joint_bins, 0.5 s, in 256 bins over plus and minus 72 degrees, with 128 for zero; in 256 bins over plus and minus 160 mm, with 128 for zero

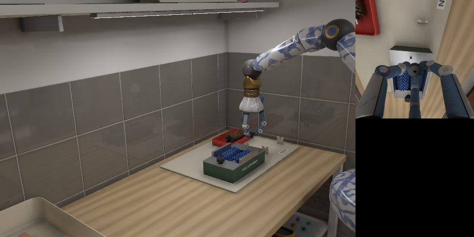R joints 23 43 25 80 -19 61 -154, 602 -72 129, 1 0 -100, -93 37 0, 23, tips 0 -19 146, 17 10 146, -17 10 146. Torso joints 525. Base. Camera -127 1042 586, 69 -67 -28, -71 -70 -4

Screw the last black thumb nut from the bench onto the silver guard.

128 132 131 123 125 131 114 15 128 128 128 128 128 128 128 127 127 128 128 128 128
